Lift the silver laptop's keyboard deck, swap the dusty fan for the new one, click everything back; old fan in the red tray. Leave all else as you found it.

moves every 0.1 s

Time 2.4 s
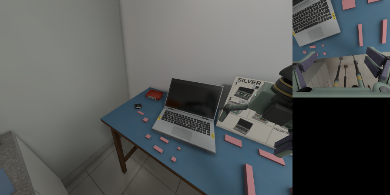C533 R571564300500599516570511429120e582548212 E521532

hold
E491502
E468506
E436513
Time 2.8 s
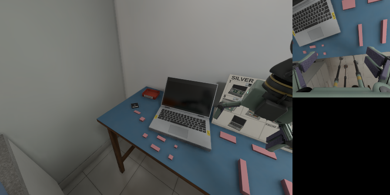C533 R567564305499599516574511434120e582548218 E517533

E402520
E375526
E360529
E361528
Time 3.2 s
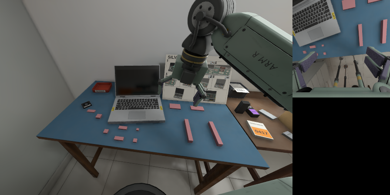C539 R520561328491599514597511479120e576545260 E487539

E374525
E400520
E435513
hold
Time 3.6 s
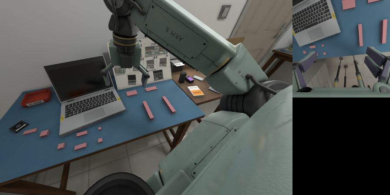C544 R478559329487599509597511520120e557543289 E464543

hold
hold
hold
hold
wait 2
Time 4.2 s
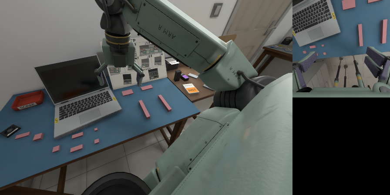C544 R475559328486599509597511522120e555543291 E462544

Re499506506
Re498512512
hold
hold
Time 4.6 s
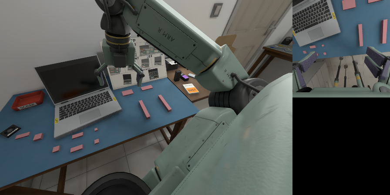C544 R475559328486599509597511522120e555547294 E462544

hold
B501501501
B504506504
B511515510
B517525517
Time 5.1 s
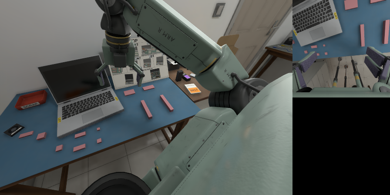C544 R475559328486599509597512522120e554547294 E462544

B522532522
B523534523
B522532523
B518526518
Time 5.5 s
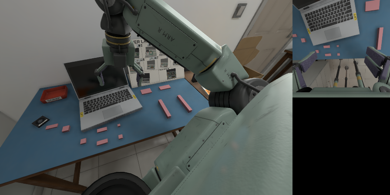C544 R475560328487599509597511522120e555546294 E462544

B512517512
B505507505
hold
hold
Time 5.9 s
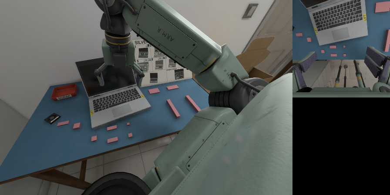C544 R475559328487599509597511522120e554546294 E462544

hold
hold
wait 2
R499500501
R497499503501501502500
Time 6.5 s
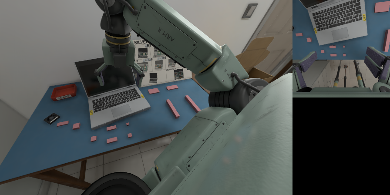C544 R475559328486599509597511522120e554546294 E462544

R493499505502502504500
R489498508502503506500
R485497511503503507500e499499501
R482495514503504509500e499498500
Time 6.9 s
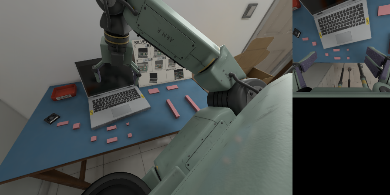C544 R471559331479597512596518519120e554547294 E462544

R479492517504505512500e500500500
R476490521505506514500e499502502
R474488523506506515500e499501502
R472484525507507517500e499501502
